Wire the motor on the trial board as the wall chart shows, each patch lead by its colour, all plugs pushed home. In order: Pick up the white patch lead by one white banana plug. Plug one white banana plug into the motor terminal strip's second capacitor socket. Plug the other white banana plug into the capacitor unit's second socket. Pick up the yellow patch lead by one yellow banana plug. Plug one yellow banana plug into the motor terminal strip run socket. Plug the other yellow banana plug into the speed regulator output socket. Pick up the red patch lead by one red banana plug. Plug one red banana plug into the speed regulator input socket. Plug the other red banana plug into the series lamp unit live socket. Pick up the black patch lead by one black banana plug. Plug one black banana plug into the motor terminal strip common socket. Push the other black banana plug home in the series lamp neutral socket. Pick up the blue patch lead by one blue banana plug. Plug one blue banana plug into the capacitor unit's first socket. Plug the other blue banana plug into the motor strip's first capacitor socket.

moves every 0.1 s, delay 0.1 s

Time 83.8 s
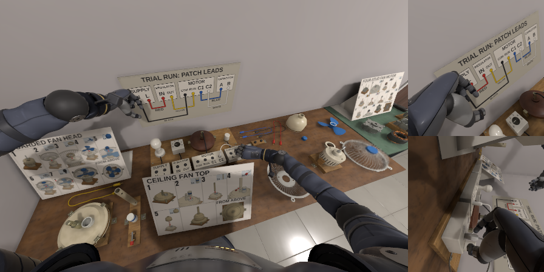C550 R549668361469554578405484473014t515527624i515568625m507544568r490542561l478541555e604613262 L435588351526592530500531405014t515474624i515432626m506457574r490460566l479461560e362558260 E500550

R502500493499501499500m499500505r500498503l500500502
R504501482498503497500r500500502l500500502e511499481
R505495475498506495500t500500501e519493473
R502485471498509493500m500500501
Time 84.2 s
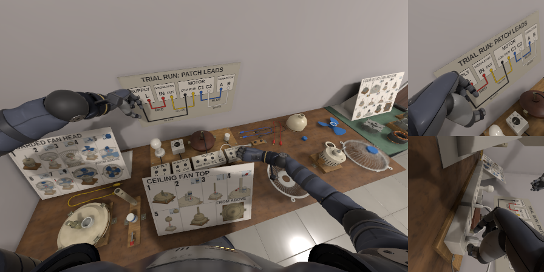C550 R551669356473557578404486477014t515527624i515568625m506544573r490540565l478540558e606612258 L435588351526592530500531405014t515474624i515432626m506457574r490460566l479461560e362558259 E500550

R501481469499510494500
R502483468500509497500
R506491472501502501500l501500501
R511501477501493505500
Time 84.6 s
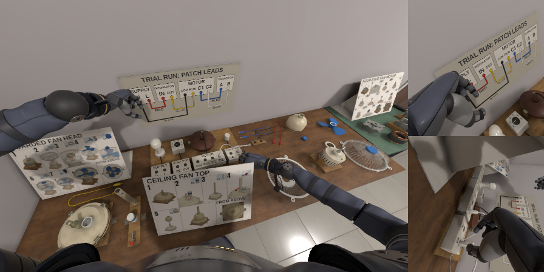C550 R552661343488559580401493490014t515527625i515568625m506543574r490540566l478540559e619602248 L435588352526592530500531405014t515474624i515432626m506457574r490460566l479461560e362558260 E500550

R512506485502488508500
R510507493502489507500e486519489
R506506498501493504500e490513496
R502503499500497501500e496506500
